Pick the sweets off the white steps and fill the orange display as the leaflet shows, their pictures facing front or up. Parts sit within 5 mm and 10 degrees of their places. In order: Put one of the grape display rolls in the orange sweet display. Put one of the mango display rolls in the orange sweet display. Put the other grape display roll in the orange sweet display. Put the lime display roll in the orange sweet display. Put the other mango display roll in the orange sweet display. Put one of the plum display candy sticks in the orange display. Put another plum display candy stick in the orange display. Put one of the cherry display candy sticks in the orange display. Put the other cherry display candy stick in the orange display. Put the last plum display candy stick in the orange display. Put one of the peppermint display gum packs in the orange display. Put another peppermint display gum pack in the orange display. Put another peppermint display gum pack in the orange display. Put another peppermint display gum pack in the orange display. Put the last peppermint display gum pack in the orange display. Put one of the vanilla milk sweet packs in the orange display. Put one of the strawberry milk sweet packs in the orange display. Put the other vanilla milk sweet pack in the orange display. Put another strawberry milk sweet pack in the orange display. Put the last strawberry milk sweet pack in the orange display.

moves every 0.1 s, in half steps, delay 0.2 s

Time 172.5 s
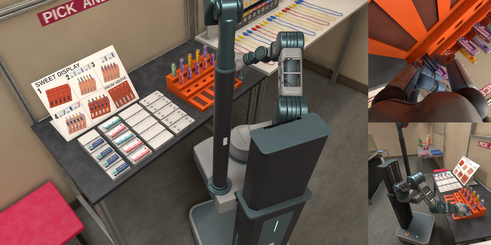C545 R537736589428554544459416535000t500523627i521500662m500482594r484500659e593657510

Ri508500499
Ri506500499r494500500
Ri504500498r499500499
Ri502500498r501500499
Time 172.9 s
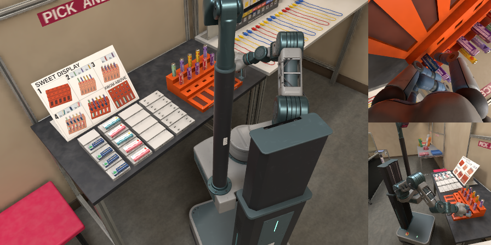C545 R537736589428554544459416535000t500523627i529500662m500482594r477500658e593657510

Ri500500497
hold
hold
hold
R511490487
